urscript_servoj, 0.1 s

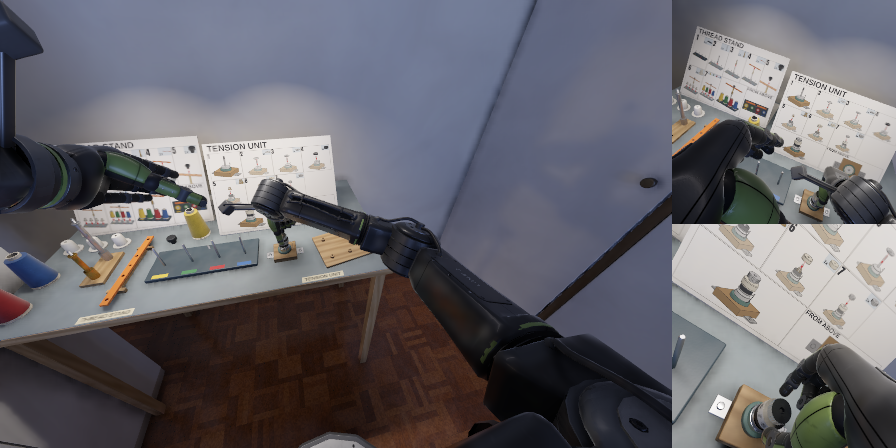R joints 73 10 -67 73 33 -88 64, 622 -27 76, 0 -1 -100, 98 -18 0, 21, tips 15 22 124, 15 72 126, 6 44 74, -10 40 66, -21 39 60. L joints 93 47 -53 127 65 -92 120, 464 104 349, 35 -66 -66, -87 -50 4, 96, tips 15 12 123, 21 -106 124, 4 -106 125, -13 -107 122, -28 -104 102. Torso joints 364. Camera 105 -25 523, 73 -24 -63, -31 -95 0
servoj([1.2694, 0.1681, -1.1751, 1.2722, 0.5834, -1.5285, 1.1206]) # right
rq_move(199) # right
set_thumb([0.015, 0.022, 0.124]) # right
set_index([0.015, 0.072, 0.126]) # right
set_middle([0.006, 0.044, 0.074]) # right
set_ring([-0.010, 0.040, 0.066]) # right
set_little([-0.021, 0.039, 0.060]) # right
servoj([1.6180, 0.8178, -0.9327, 2.2082, 1.1324, -1.6038, 2.0949]) # left
rq_move(0) # left
set_thumb([0.015, 0.012, 0.123]) # left
set_index([0.021, -0.106, 0.124]) # left
set_middle([0.004, -0.106, 0.125]) # left
set_ring([-0.013, -0.107, 0.122]) # left
set_little([-0.028, -0.104, 0.102]) # left
set_torso([0.364])

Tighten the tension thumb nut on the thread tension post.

servoj([1.2691, 0.1676, -1.1753, 1.2725, 0.5828, -1.5290, 1.1215]) # right
rq_move(216) # right
set_thumb([0.015, 0.025, 0.124]) # right
set_index([0.015, 0.066, 0.126]) # right
